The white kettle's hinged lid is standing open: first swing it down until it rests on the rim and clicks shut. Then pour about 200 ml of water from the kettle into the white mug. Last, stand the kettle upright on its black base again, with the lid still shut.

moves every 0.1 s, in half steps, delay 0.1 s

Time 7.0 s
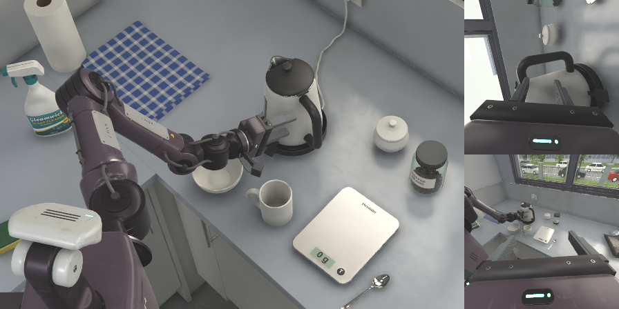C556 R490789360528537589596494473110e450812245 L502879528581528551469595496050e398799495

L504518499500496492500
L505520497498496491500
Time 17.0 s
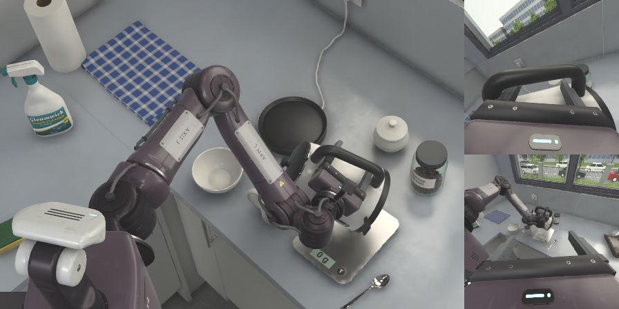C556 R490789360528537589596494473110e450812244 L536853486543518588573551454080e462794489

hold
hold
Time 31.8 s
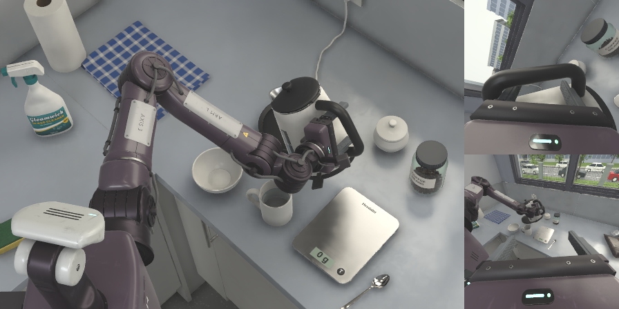C556 R490789360528537589596494473110e450812244 L533855512559526576512591460080e429794499

L475528547520518524500
L474532551523520523500
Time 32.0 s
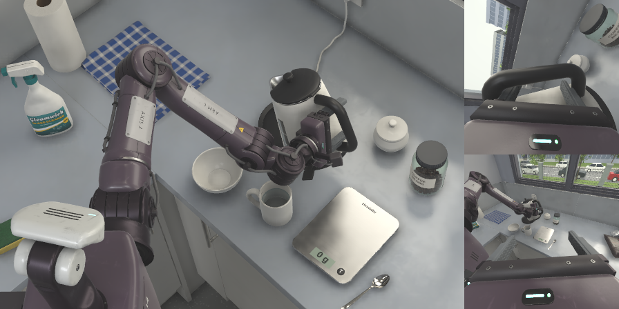C556 R490789360528537589596494473110e450812244 L532858518563526573502594466080e430788499

L472534550523522521500
L467542553523522521500
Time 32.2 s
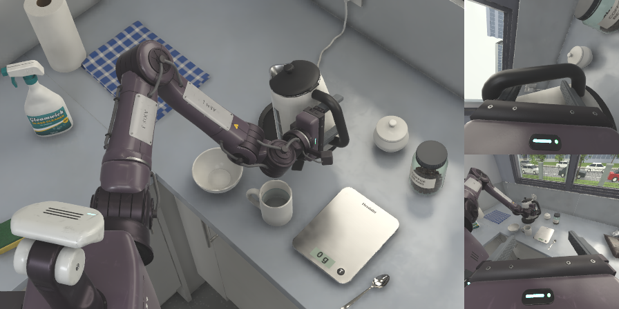C556 R490789361528537589596494473110e450812244 L529862524568524569492596473080e431785498

L464544559522524518500
L462550558519522513500
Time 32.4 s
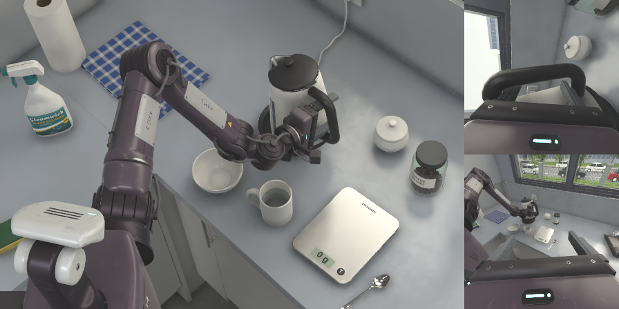C556 R490789361528537589596494473110e450812244 L526868530573524565484597482080e433784498

L465552553516520510500
L474546534511512507500
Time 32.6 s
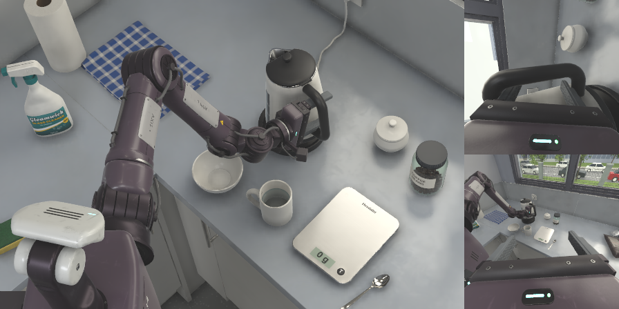C556 R490789361528537589596494473110e450812244 L522875537577523559480597489080e433788498

L487532511
L495516497
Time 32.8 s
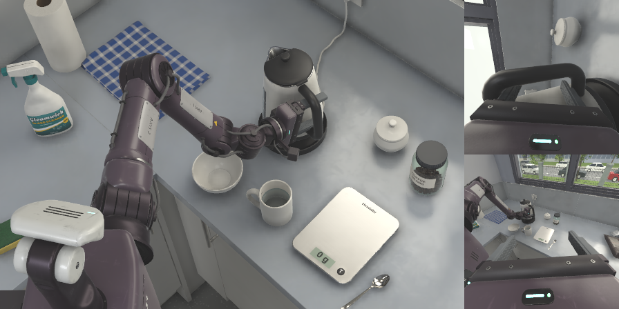C556 R490789361528537589596494473110e450812244 L520880540580522556478597492080e430795499

hold
hold
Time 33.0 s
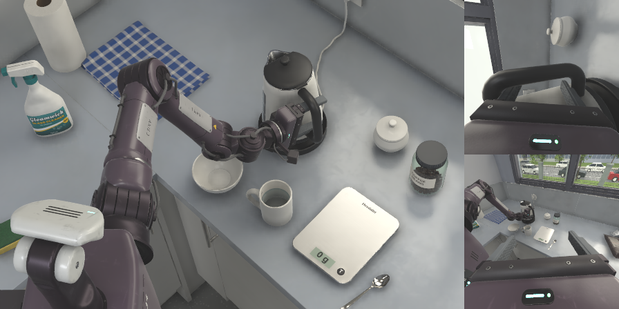C556 R490789361528537589596494473110e449812244 L520882540579522557478597492080e429799499

hold
hold
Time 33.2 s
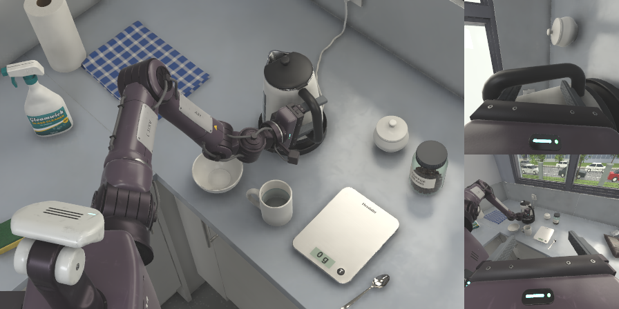C556 R490789360528537589596494473110e449812244 L521882540579523557478597492080e429799499

hold
L497492497505500503500
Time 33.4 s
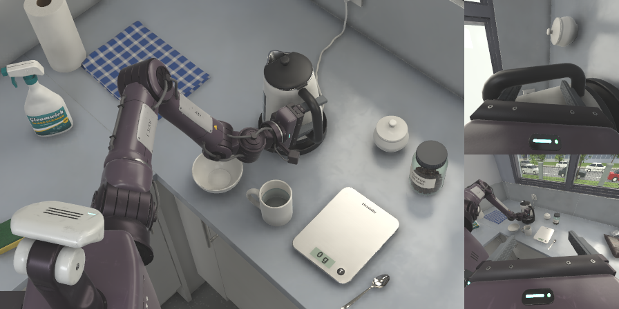C556 R490789361528537589596494473110e450812244 L520882540579523557478597491080e429799499

hold
hold
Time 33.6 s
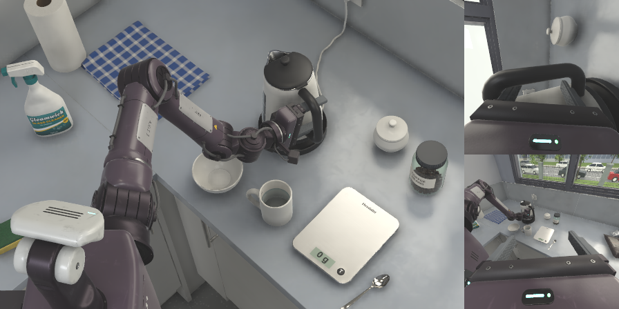C556 R490789361528537589596494473110e450812244 L520882540579523557478597492080e429799499

hold
hold
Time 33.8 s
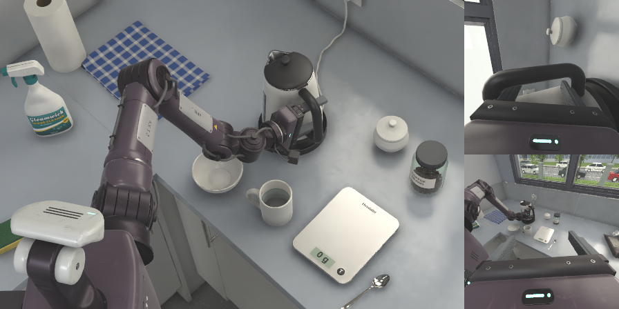C556 R490789361528537589596494473110e450812244 L521882540579523557478597492080e429798499

hold
hold
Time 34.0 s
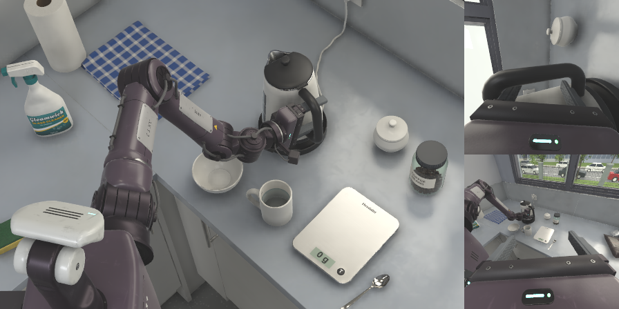C556 R490789361528537589596494473110e450812244 L521882540579523557478597492080e429798499

hold
hold
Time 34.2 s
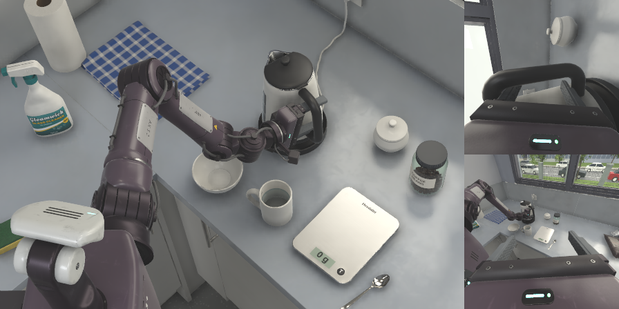C556 R490789361528537589596494473110e450812244 L520882540579523557478597492080e429798499

hold
hold
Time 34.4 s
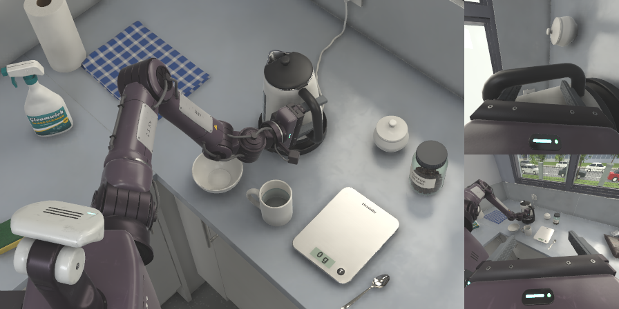C556 R490789361528537589596494473110e450812244 L521882540579523557478597492080e429798499

hold
hold
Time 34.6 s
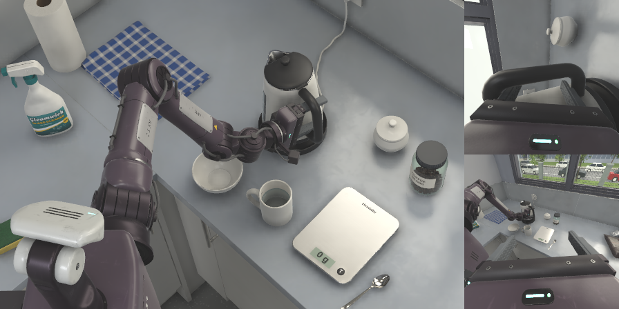C556 R490789361528537589596494473110e450812244 L520882540579523557478597492080e429798499

hold
hold
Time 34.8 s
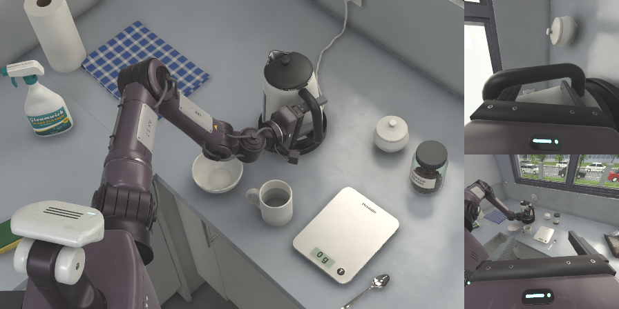C556 R490789361528537589596494473110e450812244 L520882540579523557478597492080e429798499

L496500499505500503500
L498510499
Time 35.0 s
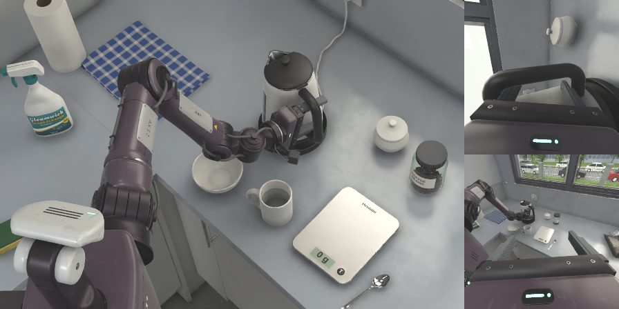C556 R490789361528537589596494473110e450812244 L521882540579523557478597492080e429798499

L498514499505500505500
L499514498
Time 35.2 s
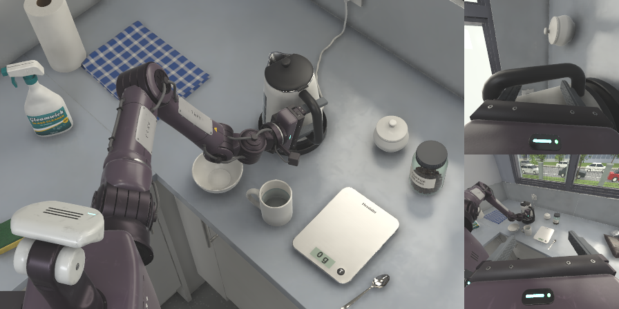C556 R490789360528537589596494473110e450812244 L521885540579523557477597492080e427801499

L497512497505500503500
L495510495
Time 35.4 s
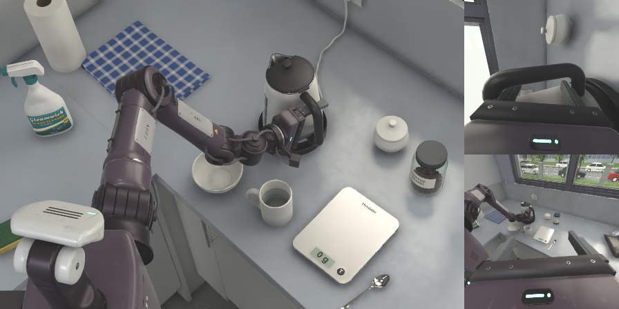C556 R490789361528537589596494473110e450812244 L521887540579524557476597492080e426804499

L497500497
L497500495502500501490
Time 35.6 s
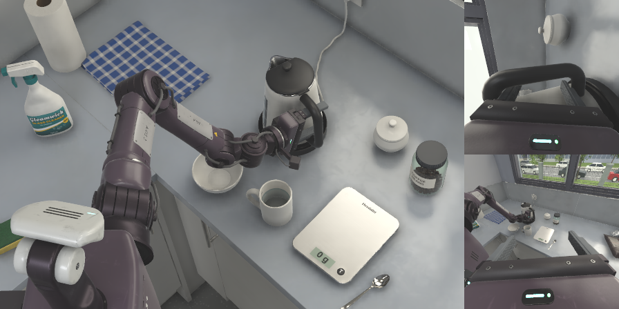C556 R490789361528537589596494473110e450812244 L521889540579523557476597493080e425807499

L495500495502500501490
L495500497501500502490
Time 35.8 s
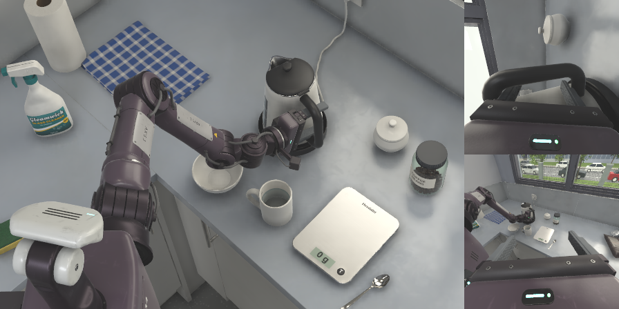C556 R490789360528537589596494473110e450812244 L521889540579523557476597493080e425808498

hold
L497500497500500500479
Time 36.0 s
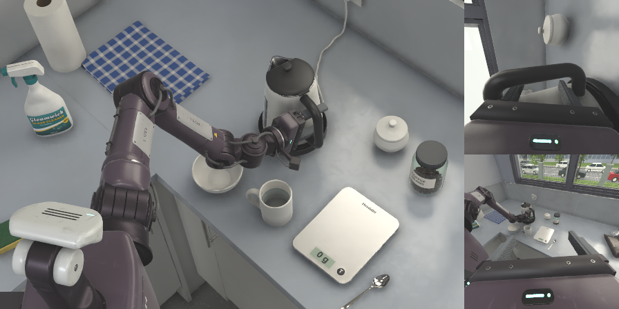C556 R490789360528537589596494473110e450812244 L521888540579523557476597494070e425808499

L497500497
hold
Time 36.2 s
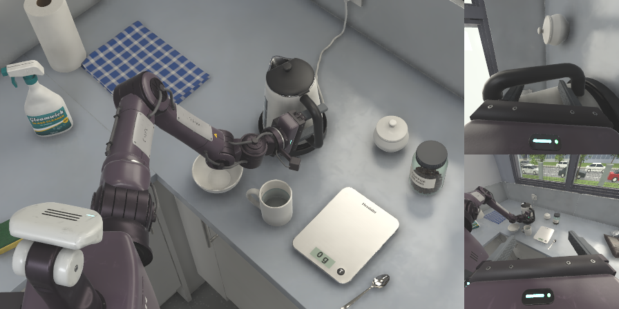C556 R490789360528537589596494473110e450812244 L521889540579523557476597494070e425808498

hold
hold
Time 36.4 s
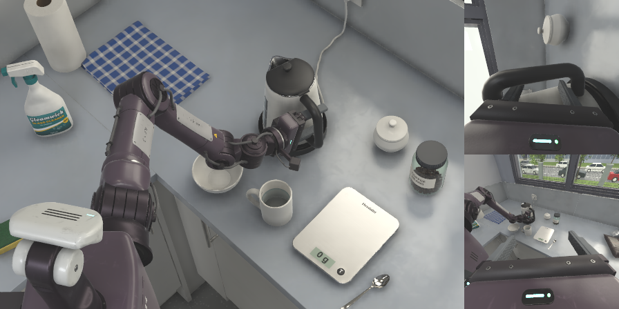C556 R490789360528537589596494473110e450812244 L521889540579523557476597494068e425808498

hold
hold
